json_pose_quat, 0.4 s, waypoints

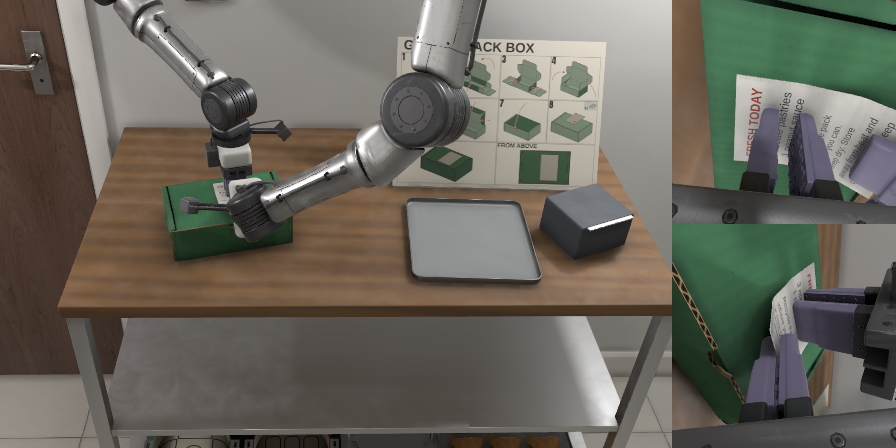R 2 107 88, 76 41 -51, 45 24 86, 0. L 59 139 83, -1 -1 -100, -88 -47 1, 12. Base. Camera -1063 -277 903, 78 15 -61, 21 -98 2
{"right": {"position": [0.002, 0.107, 0.088], "rotation": [0.254, 0.446, 0.745, 0.427], "gripper": 0.000}, "left": {"position": [0.059, 0.139, 0.083], "rotation": [0.004, 0.858, -0.513, -0.001], "gripper": 0.012}, "base": [0.000, 0.000, 0.000]}

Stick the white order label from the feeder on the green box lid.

{"right": {"position": [0.002, 0.107, 0.089], "rotation": [0.255, 0.444, 0.744, 0.430], "gripper": 0.013}, "left": {"position": [0.059, 0.139, 0.080], "rotation": [0.001, 0.859, -0.513, 0.000]}}
